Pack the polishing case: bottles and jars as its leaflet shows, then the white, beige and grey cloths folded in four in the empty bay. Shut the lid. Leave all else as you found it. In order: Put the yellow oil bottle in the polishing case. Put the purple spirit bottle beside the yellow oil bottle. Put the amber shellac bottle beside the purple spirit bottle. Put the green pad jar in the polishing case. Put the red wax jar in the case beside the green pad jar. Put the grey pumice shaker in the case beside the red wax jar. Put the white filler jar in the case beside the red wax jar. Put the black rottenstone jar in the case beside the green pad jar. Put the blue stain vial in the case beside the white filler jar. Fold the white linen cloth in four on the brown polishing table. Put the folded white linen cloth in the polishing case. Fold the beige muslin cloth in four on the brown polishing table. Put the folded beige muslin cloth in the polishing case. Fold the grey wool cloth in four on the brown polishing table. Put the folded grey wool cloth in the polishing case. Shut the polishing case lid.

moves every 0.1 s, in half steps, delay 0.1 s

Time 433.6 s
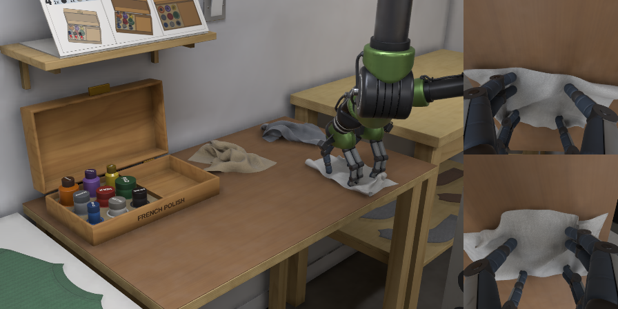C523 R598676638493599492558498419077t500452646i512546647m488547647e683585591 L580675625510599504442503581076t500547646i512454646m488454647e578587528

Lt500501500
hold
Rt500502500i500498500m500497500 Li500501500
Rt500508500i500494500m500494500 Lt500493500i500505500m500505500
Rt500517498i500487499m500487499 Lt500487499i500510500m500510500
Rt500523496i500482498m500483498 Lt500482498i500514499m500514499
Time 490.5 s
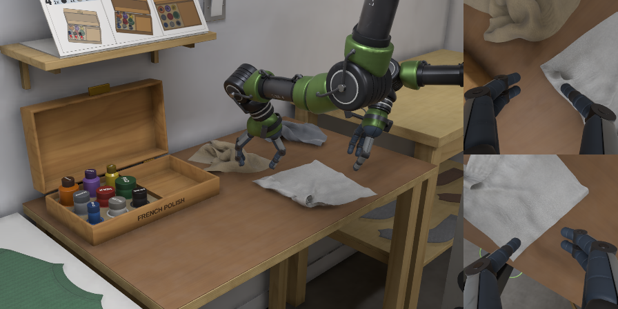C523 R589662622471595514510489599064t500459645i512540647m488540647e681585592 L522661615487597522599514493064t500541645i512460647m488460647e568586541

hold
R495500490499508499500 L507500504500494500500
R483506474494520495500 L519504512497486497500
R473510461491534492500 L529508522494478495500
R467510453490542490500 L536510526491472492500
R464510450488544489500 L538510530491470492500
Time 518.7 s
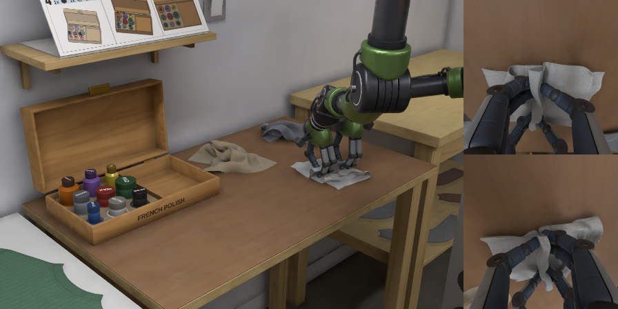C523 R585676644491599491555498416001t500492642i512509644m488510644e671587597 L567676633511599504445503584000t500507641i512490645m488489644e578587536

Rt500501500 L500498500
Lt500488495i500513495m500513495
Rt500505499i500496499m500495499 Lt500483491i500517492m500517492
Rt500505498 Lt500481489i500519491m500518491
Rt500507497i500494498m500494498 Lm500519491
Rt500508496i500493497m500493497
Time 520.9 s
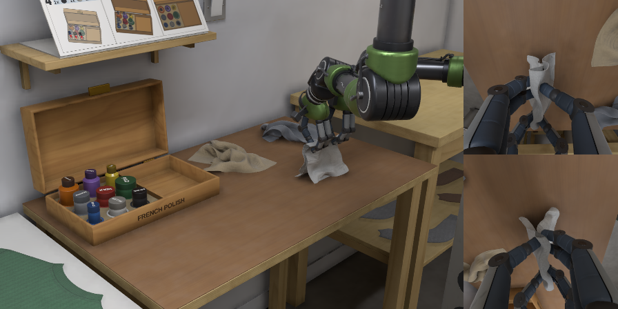C523 R577654642488599495563503423000t500493643i512509645m488509645e673587597 L560654628507599510437497578000t500507641i512490645m488489645e579587525

R460446485504486504500 L467446477504486504500
R468456487503490503500 L472458480503490503500
R481474491 L484472488503494503500
R491486495501496501500 L493486493
hold
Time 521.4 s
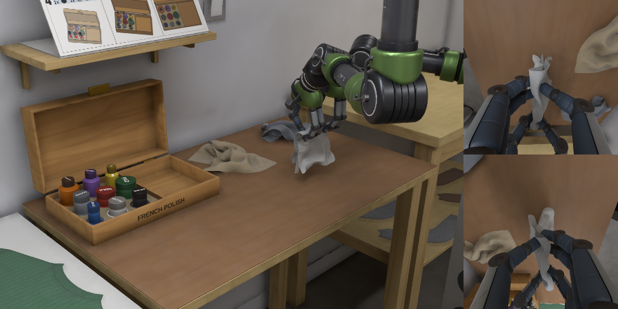C523 R569645639487599496569506428000t500493643i512509645m488509645e670587599 L554645625504599514431493572000t500507641i512490645m488489645e580587520

hold
hold
hold
hold
hold
hold
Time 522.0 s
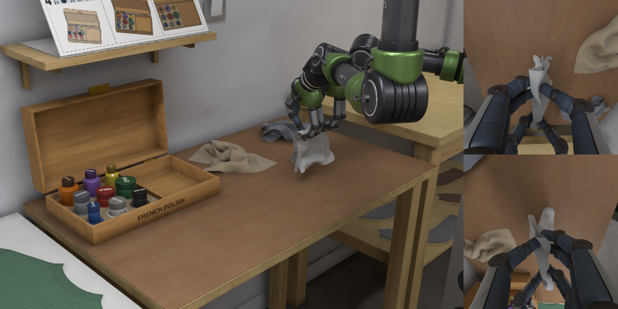C523 R569645639486599497569507428000t500493643i512509645m488509645e670587599 L554645624504599514431493572000t500507641i512490645m488489645e581587520

B500504500
B500513500
B500523500
B500533500
B500542500
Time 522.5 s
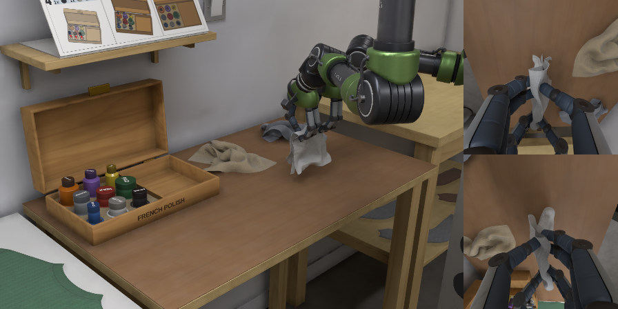C523 R565645636486599496569507428000t500493643i512509645m488509645e666587596 L550645621503599513431493572000t500507641i512490645m488489645e577587516

B500549500
B500555499
B500560499
B500563500
B500564500
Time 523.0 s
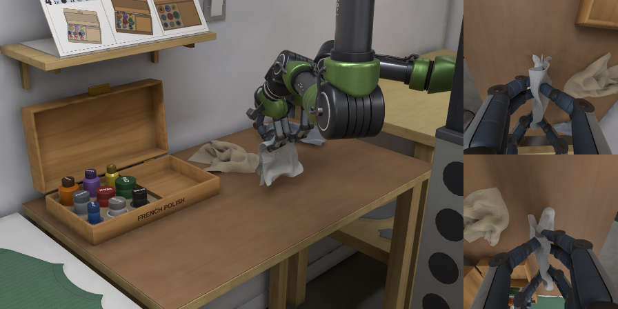C523 R542645617486599497569507428000t500493643i512509645m488509645e645587578 L527645602504599514431493572000t500507641i512490645m488489645e556587499

B500564500
B500563499
B500560500
B500555500
B500549500
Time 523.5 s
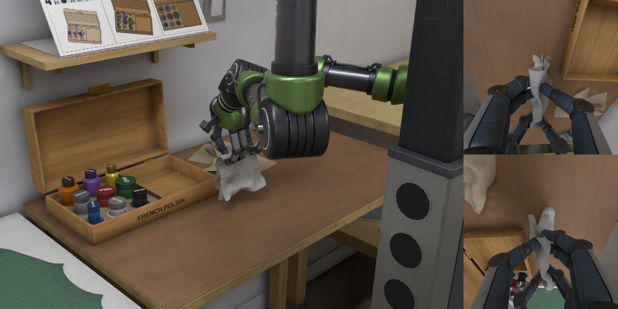C523 R516645595487599497569507428000t500493643i512509645m488509645e619587556 L500645580504599514431493572000t500507641i512490645m488489645e530587477

B500542499
B500534500
B500524500
B500514500
hold
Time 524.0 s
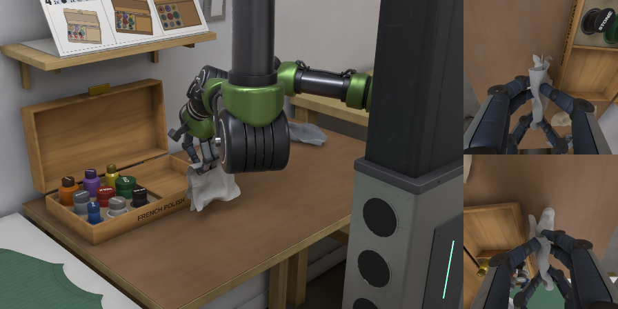C523 R501645583487599497569507428000t500493643i512509645m488509645e603587543 L486645568504599514431493572000t500507641i512490645m488489645e513587464

hold
hold
hold
hold
hold
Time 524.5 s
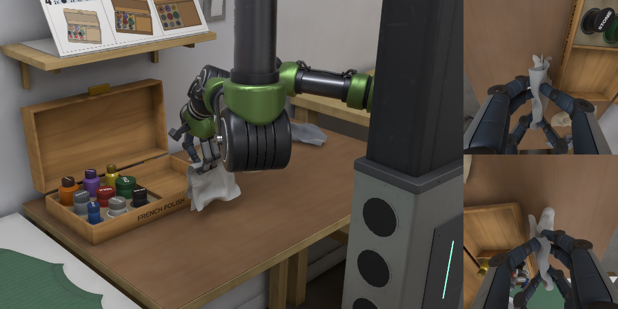C523 R502645583486599497569507428000t500493643i512509645m488509645e602587542 L487645569504599513431493572000t500507641i512490645m488489645e513587463

hold
hold
hold
R492504509503500503500 L492504509503500503500
R478512518506500505500 L478512518506500505500
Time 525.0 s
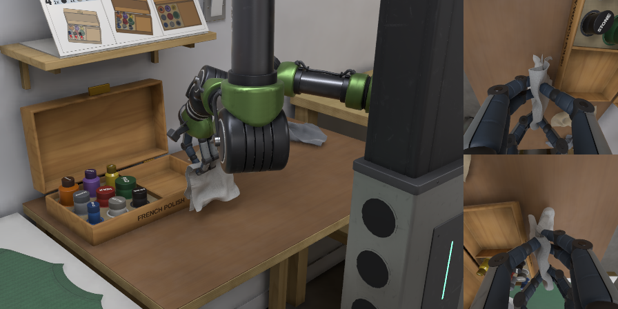C523 R501645583486599497569507428000t500493643i512509645m488509645e602587542 L486645568504599514431493572000t500507641i512490645m488489645e512587463

R464518527507500507500 L466518525507500507500
R459522533509500508500 L459522533509500508500
R458524537 L456522539
R456524541 L456524541i500519491
R458522543 L458522543
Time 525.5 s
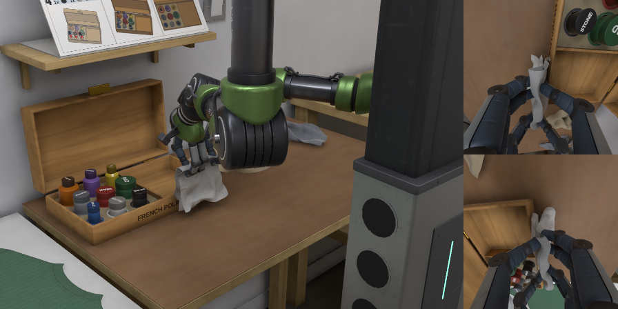C523 R494649589482598501569513429000t500493643i512509645m488509645e597587544 L478649575500598518432487572000t500507641i512490645m488489645e512587468

R458522543 L458524543
R459522544 L458524543
R459524544 L458524543
R458526543 L458524543
R459526541 L459526541
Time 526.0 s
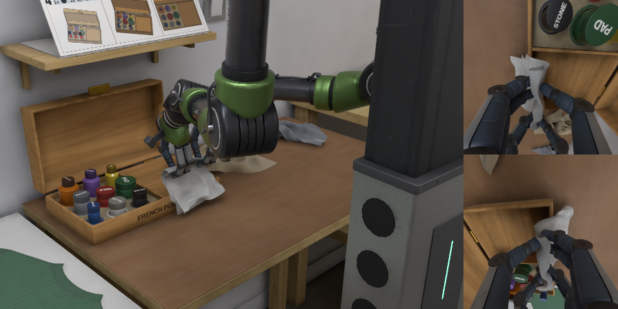C523 R484654599482598501569513429000t500493643i512509645m488509645e585587549 L469654584500598518432486572000t500507641i512490645m488489645e509587479

R459526541 L459526541
R461528543 L459528541
R462530541 L459528541
R462532541 L462532541
R463534540 L463534540
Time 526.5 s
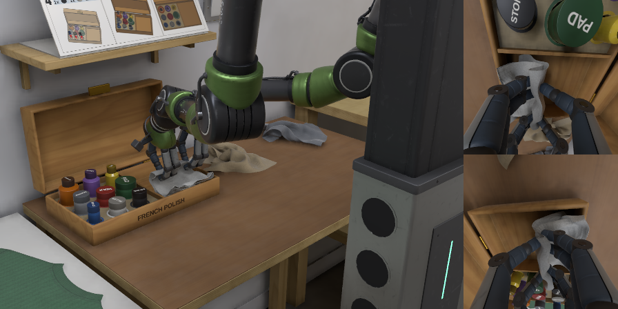C523 R476661608482598501569514429000t500493643i512509645m488509645e573584556 L460661593500598518432486572000t500507641i512490645m488489645e504585491

R463536537 L466536537
R465538535 L466538534
R469538534 L467538532
R473532529t500511495i500490496m500490496 L471532528
R480526522t500514493i500488495m500488495 L478524524
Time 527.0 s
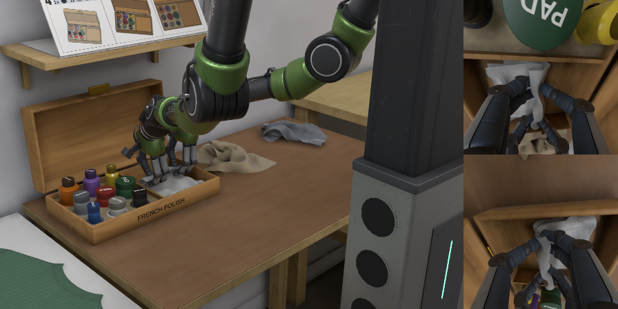C523 R468669616482598501569514429000t500493643i512509645m488509645e559578564 L453669601500598518432486572000t500507641i512490645m488489645e497581504

R488514513t500508496i500492497m500492497 L488514513
R496506504m500493497
hold
hold
hold
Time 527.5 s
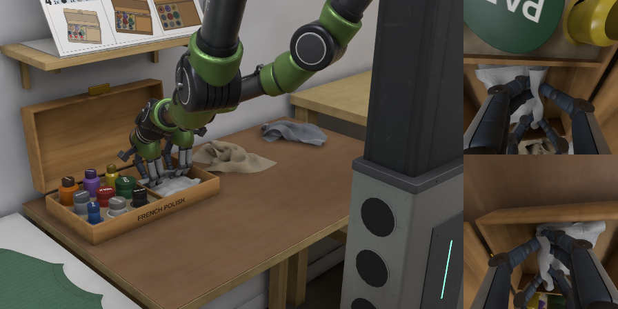C523 R465672618482598502569514429000t500493643i512509645m488508645e552573569 L450672604499598519432486572000t500507641i512490645m488489645e494578511

hold
hold
hold
R503498500 L503498500
hold
hold
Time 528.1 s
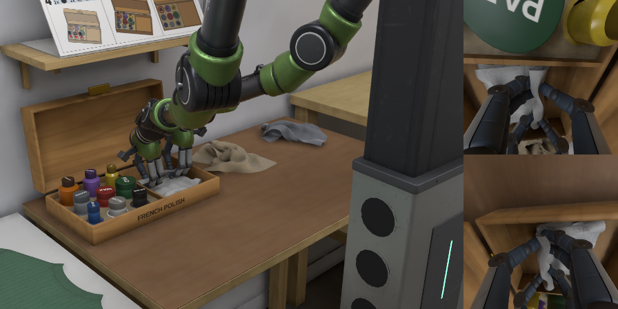C523 R465672618482598502569514429000t500493643i512509645m488508645e552573569 L450672604499598519432486572000t500507641i512490645m488489645e494578511

hold
R503498500t500507497i500494498m500494498 L500498500t500482490m500518492
R501498501t500505498i500495498m500495498 Lt500483491i500518492m500517492
Rt500502499i500497499m500498499 L499500501t500488495i500513495m500513495
R500498503t500495502i500503501m500503501 L499500501t500501501i500501499m500502499
Rt500490502i500508501m500508501 L499498501t500510503i500494501m500494501
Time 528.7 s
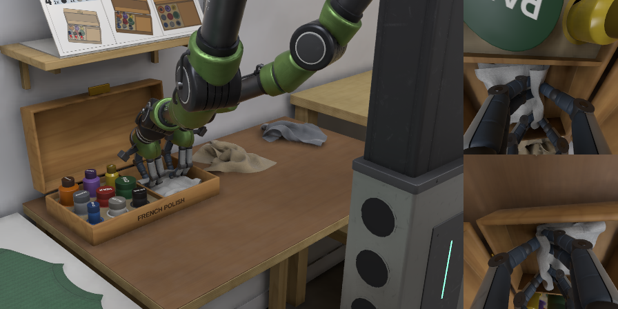C523 R465672619482598502569514429000t500492643i512509645m488509645e551573569 L450672604499598518432486572000t500507641i512490645m488489645e494578511

R499498501t500491502 L499498501t500512504i500492502m500492502
R499498501t500490501i500509501m500509501 L499496501t500514503i500489502m500490502
R499496501t500495501i500505501m500505501 L499496501t500507502i500494501m500494501
R499496501t500494500i500507500m500507500 L499496501t500506500i500494500m500494500
Ri500504500 L499498501
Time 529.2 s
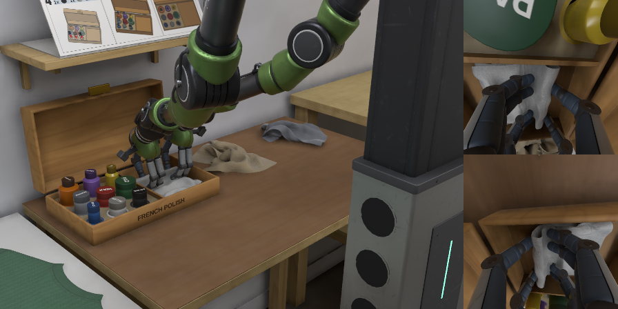C523 R465672619482598502569514429022t500480646i512518646m488518646e550572570 L450672605499598519432486572023t500521646i512481647m488481647e493577512

R499498501t500496500i500505500m500505500 L499498501t500504500i500496500m500496500
R499494501t500497500 L499496501
R497478506 L496480504
R497460506 L495460506
R500438503503500503500 L497438503503500503500
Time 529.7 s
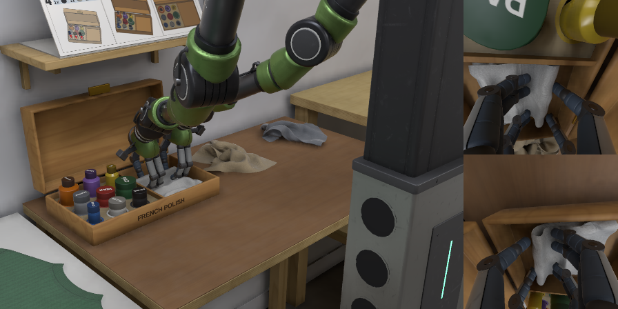C523 R464671620482598502569514429032t500475646i512524647m488524646e549571570 L449671606499598519432486572032t500526646i512476647m488476647e493577513

R504424496504500504500 L504424496504500504500
R516422482507500507500 L516422482507500507500
R527426471509500508500 L527426471509500508500
R542446457 L541446456506500505500
R552464447501498501500 L552466447501500501500
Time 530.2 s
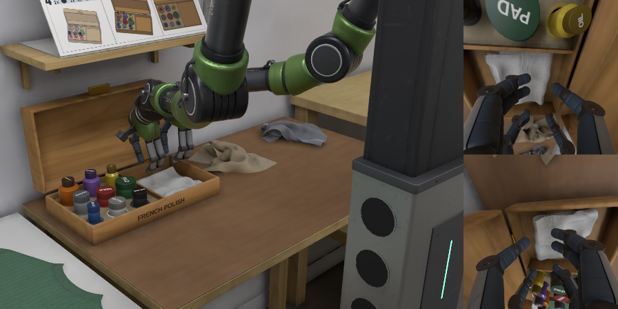C523 R465657619479598505568518429033t500474646i512525647m488524646e561579563 L450657604496597522432481571033t500526646i512476647m488476647e498582503

R558482440497500497500 L557482441497500497500
R560490438496500496500 L560490438496500496500
R561492437496500496500 L560492438496500496500
R561492437496500496500 L561492437496500496500
R560492438496500496500 L560492438
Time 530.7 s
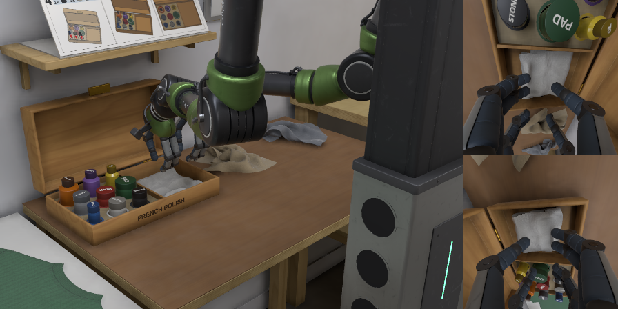C523 R477652607479598505568518429033t500474646i512525647m488524646e576585554 L461652592497598521432482571033t500526646i512476647m488476647e505586488

R557494441 L557494441497500497500
R550494448497500497500 L550494448497500497500
R541496459497500497500 L541496459497500497500
R524496474 L524496474497500497500
R512498487 L512498487
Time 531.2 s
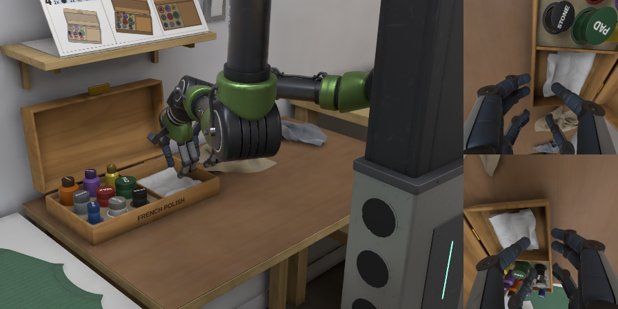C523 R488651596481598502569515429033t500474646i512525647m488524646e589587547 L473651581499598519431485571033t500526646i512476647m488476647e510587475

hold
hold
hold
B500499500
B500494500
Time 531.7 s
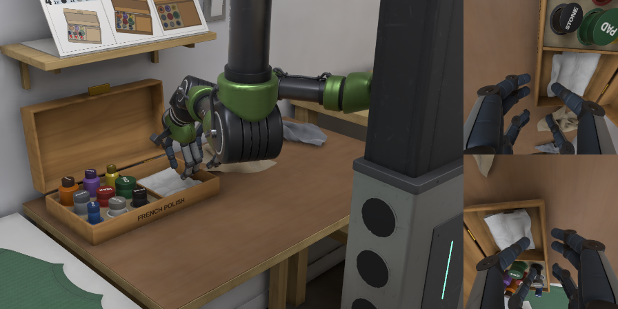C523 R489651594482598502569514429033t500474646i512525647m488524646e590587547 L474651579499598518431486571033t500526646i512476647m488476647e510587474

B500484500
B500473501
B501463501
B501454501
B501447501
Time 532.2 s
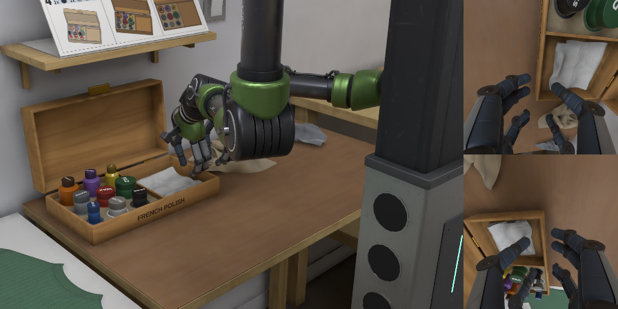C523 R496651600482598502569514429033t500474646i512525647m488524646e598587553 L481651585500598519431486571033t500526646i512476647m488476647e518587481

B500441501
B500438501
B501437501
B501438501
B501440501
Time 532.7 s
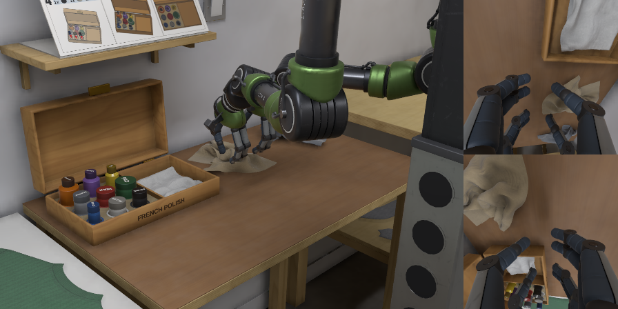C523 R521651621482598502569514429033t500474646i512525647m488524646e622587574 L506651606499598518431486571033t500526646i512476647m488476647e542587501

B500444502
B501450501
B500459501
B500468501
B500479501
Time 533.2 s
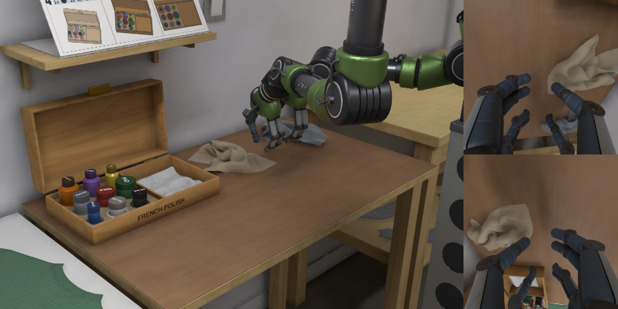C523 R543651640482598501569514429033t500474646i512525647m488524646e643587593 L528651625499598518431486571033t500526646i512476647m488476647e564587520

B501490500
hold
hold
hold
hold
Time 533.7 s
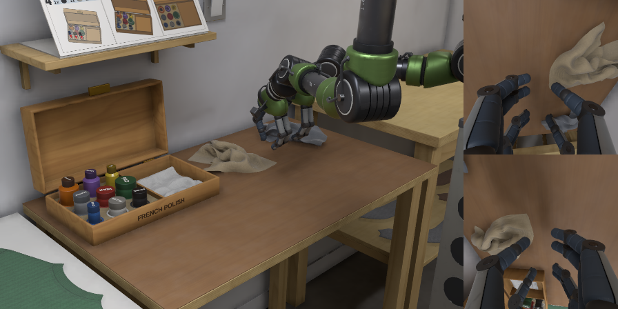C523 R546651643482598501570514429033t500474646i512525647m488524646e647587597 L531651628499598518431486571033t500526646i512476647m488476647e569587523

hold
hold
hold
hold
hold
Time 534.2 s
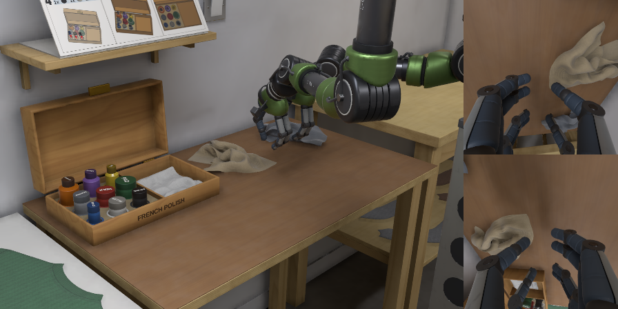C523 R546651643482598501569514429033t500474646i512525647m488524646e648587597 L531651628499598518431486571033t500526646i512476647m488476647e568587523

R510502507500512500500m500501500 L489502495
R523504516497524500500t500499500i500501500m500502500 L479504494499500501500i500499500m500499500
R533506526496534502500 L470506494497500503500
R536506529496538502500t500498500i500502500m500502500 L467508494
R538508530496542502500 L463508493497500503500
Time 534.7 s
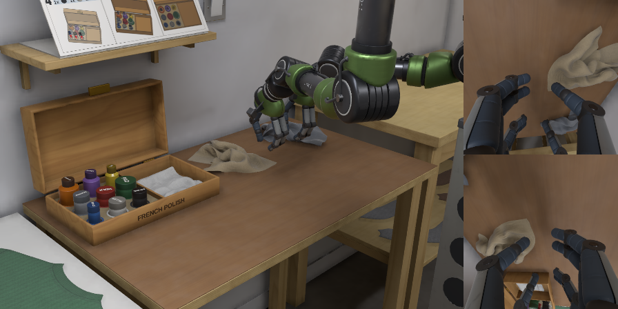C523 R549651645482598502562513422035t500474646i512525647m488525647e649587596 L528652627499598518431486571033t500526646i512475647m488475647e568587524

R538508533493546502500 L462510491497500503500t500501500
R538508533493550502500t500499500i500501500m500501500 L459510491497498503500
R536510531493556502500t500499500i500501500m500501500 L457510493497498503500
R533510529493560504500i500501500 L457510493496500504500
R531510529493566504500t500499500i500502500m500502500 L459510494i500499500m500499500
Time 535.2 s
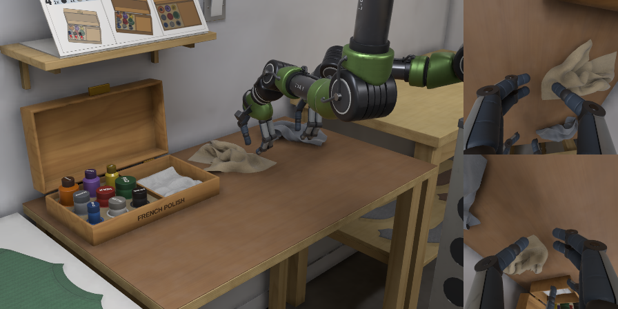C523 R556653652481598503532509406038t500472646i512527647m488527647e649587596 L520654626497599516430487571034t500526646i512475647m488475647e567587526

R525508526490570505500t500499500 L460510496499500504500
R520508522490576505500t500498500 L462510497499500504500
R513508518489580506500i500501500 L462510500497498503500
R509508514489586509500i500501500m500501500 L465510500497500503500t500501500
R503508511488594510500t500499500i500501500 L468510502497500503500
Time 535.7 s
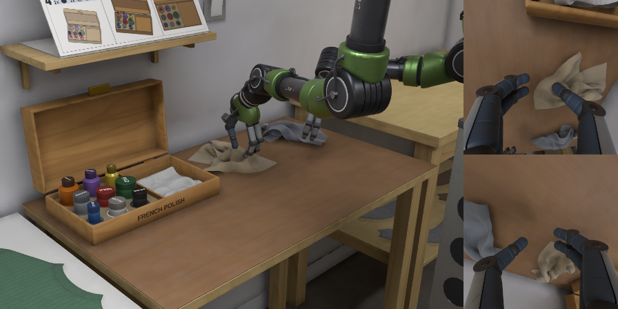C523 R562656658480598506481503402042t500470646i512529647m488529647e645587598 L511656625495599514431486571035t500527646i512474647m488474647e565587530

R503508511486604515500t500499500i500502500m500502500 L470510505497500503500
R500508511485612516500t500499500 L473508508
R500508511482618519500t500498500 L476508511m500499500
R499508513479622522500m500501500 L478508512499500501500
R499508513478626523500i500501500m500501500 L479510513
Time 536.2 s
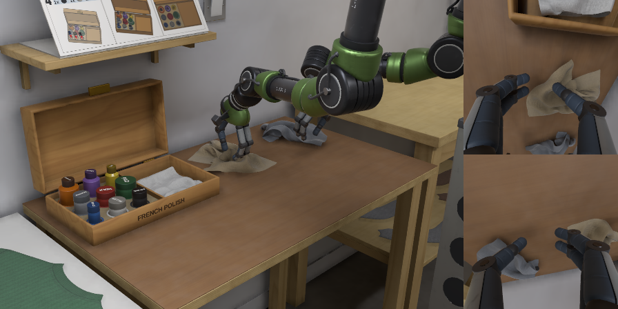C523 R562658660477596512419488442045t500468646i512531647m488531647e636585604 L504659627493599512431487571036t500527646i512474647m488474647e562586534

R496508513475626523500m500501500 L481508515496500502500
R496506513474618522500i500501500 L481506515
R497504509481584515500 L488504510
hold
hold
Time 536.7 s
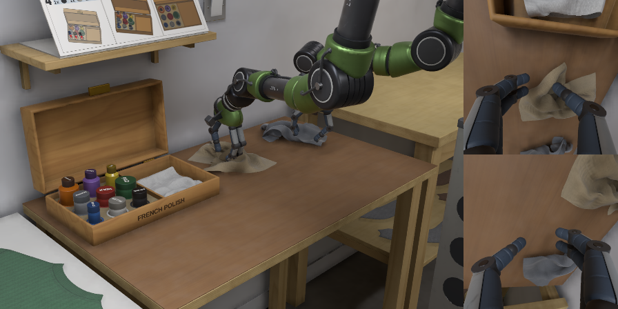C523 R561660663474595518408470524047t500467646i512531647m488531647e629583610 L500661630493599510431488571037t500527646i512474647m488473647e559585540

R501498499
hold
R500498500500500500500
R496500502493522504500t500499500i500501500m500501500 L499500501500502500500t500501500i500499500
R489502503485558510500 L492504506
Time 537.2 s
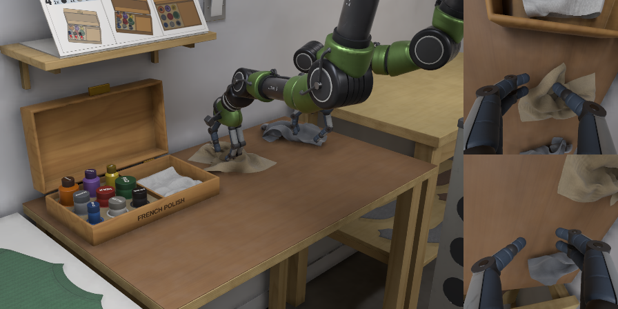C523 R560660663475595518410470531047t500467646i512532647m488531647e628583611 L500661630493599510431488571037t500527646i512474647m488473647e559585540

R480504501475592515500t500498500i500502500m500502500 L486506512
R470504499468612517500 L483506515497500500500
R462504494465618517500 L485506513m500499500
R456504491464620515500t500499500i500501500m500501500 L486506512497502500500
R454504487465618514500t500499500i500501500m500502500 L488506510
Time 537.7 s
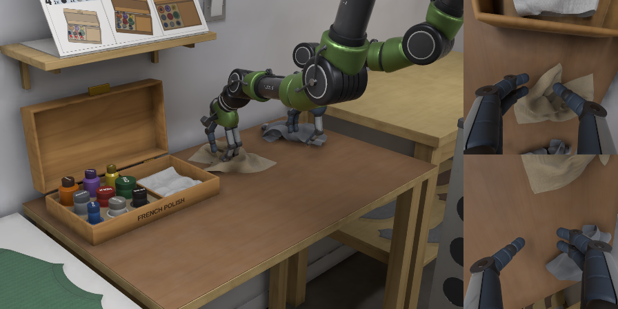C523 R555661664476596517447473581051t500466646i512533647m488533647e625580616 L497662632493599509432489572038t500528646i512473647m488473647e556584543

R451502484465616511500t500499500 L489506512
R451502484469612509500t500498500i500502500 L490506510499500499500i500499500
R453504486471608508500 L490506510
R457506487475602506500i500502500m500501500 L492506509
R460506490476596505500t500499500 L493504510
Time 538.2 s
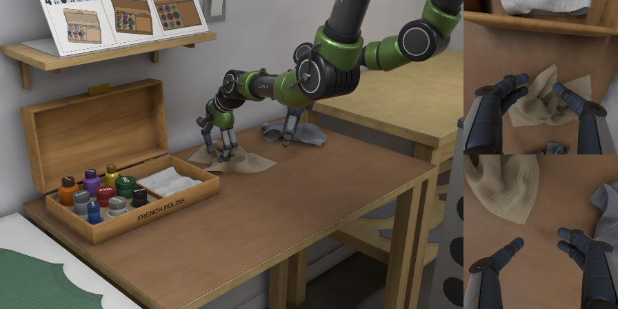C523 R545662661482598512528493596054t500464646i512535647m488535647e624579619 L494664635494599508432490573039t500528646i512473647m488473647e553583548

R461506488477592503500m500501500 L495504509
R463506490479588502500 L496504507
R463506490483584501500 L496504507500500500500
R463504490484580499500 L496504507
R464504488486574498500 L497504506499500499500
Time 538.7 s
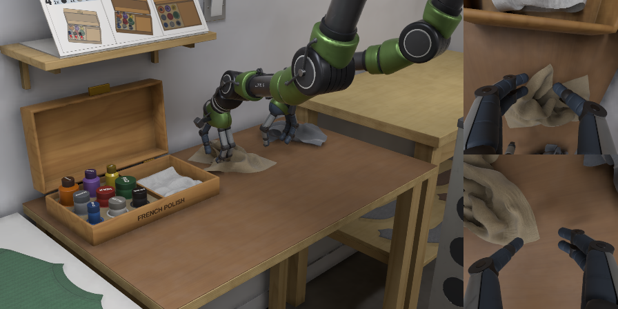C523 R537664659487599507582507558055t500463646i512536647m488535647e623580617 L493665637494600508432490573039t500528646i512473647m488473647e551581551

R466504490489570498500 L497502506
R467504491490566496500 L497502506
R470504491491562495500 L497502506
R476502494493548496500 L500502503
R486502495496528499500
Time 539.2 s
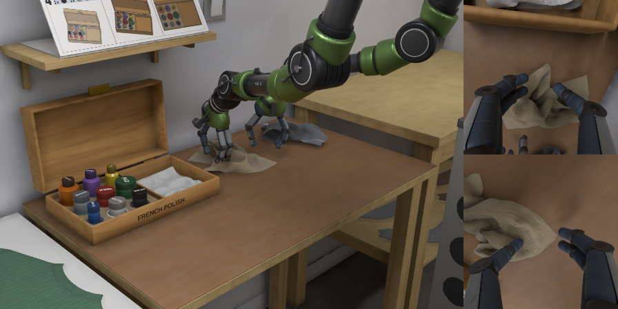C523 R529665658493600503599507510055t500463645i512536647m488535647e620579615 L492666639494600507432491573039t500528646i512473647m488473647e550580553

hold
R501500496500504500500
R503498497
hold
hold
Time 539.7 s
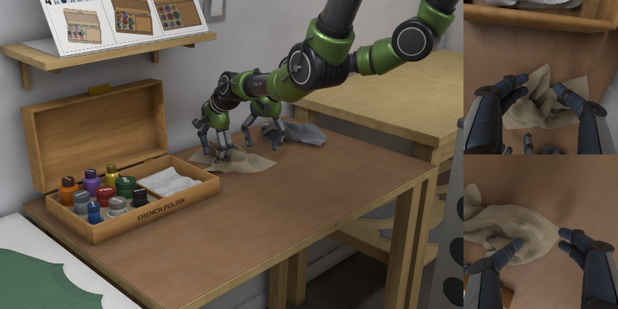C523 R527665657494600502600506497055t500463646i512536647m488535647e618578615 L492666639494600507432491573039t500528646i512473647m488473647e550580554

R494502497497514497500 L500500500
R486502495496528496500 L501500501
R486502495496528496500
hold
hold
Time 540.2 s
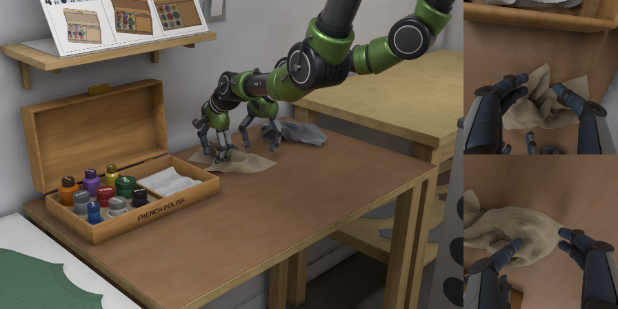C523 R526666656496600500599504484055t500463645i512536647m488535647e615577615 L492667639494600507432491573039t500528646i512473647m488473647e549580554

L501498499
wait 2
R501502499 L501502499
R501514499e496514502 L501514499e497514506
R501528499e497530503 L501528499e497528506
R501536499e499540501 L501536499e499538504
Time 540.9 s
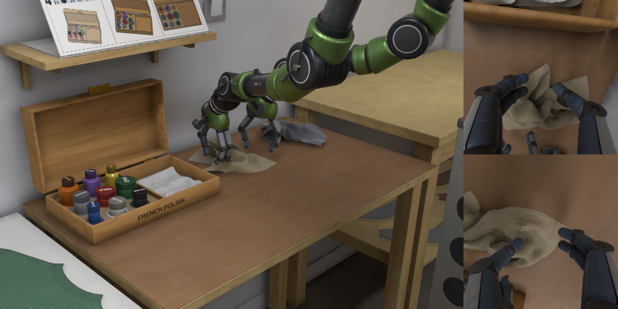C523 R525667656497600500598503483055t500463646i512536647m488535647e615577615 L492667639494600507432491573039t500528646i512473647m488473647e549580554

R501528499e499532501 L503528500e499530504
L503514500
hold
hold
hold
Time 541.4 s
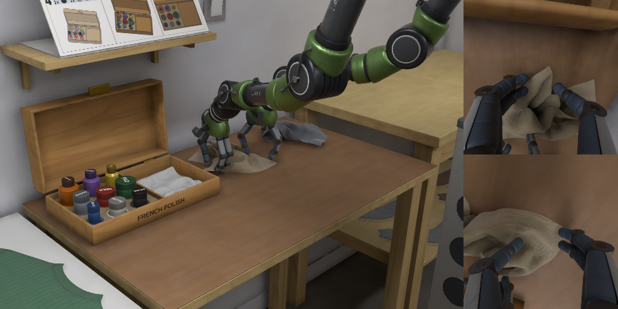C523 R525672656497600500598503483055t500463645i512536647m488535647e615583615 L492673639494600507432491573039t500528646i512473647m488473647e549586554

R494510497500500494500t500499500i500501500m500502500 L503508500493500496500t500502500i500498500m500498500
R489520498498500490500 L503516503488500492500
R489526498m500501500 L504520504
R494522500500500494500 L503520503
R500514500 L503512500
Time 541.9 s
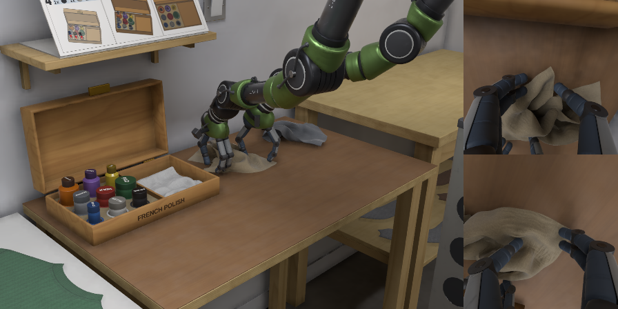C523 R524675656501600500599499483057t500463645i512536647m488537646e609580617 L492675640498600502432497573042t500530646i512471647m488471647e547584558

hold
L504506496
R504504498t500499500 L503506497i500499500
Rt500499500
Rt500500501 Lt500499500i500501500
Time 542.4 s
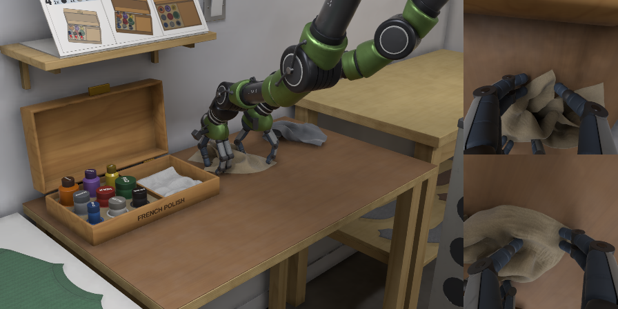C523 R523676656501600500598499483057t500463645i512536647m488537646e607578618 L492676640498600502432498573042t500530646i512471647m488472646e546583560

R503504497t500506500i500495500m500496500 Lm500501501
Rt500512498i500491499m500491499
Rt500515497i500488498m500488498
R503504500t500511498
Rt500505500i500494500m500494500
Rt500501501 Li500501500
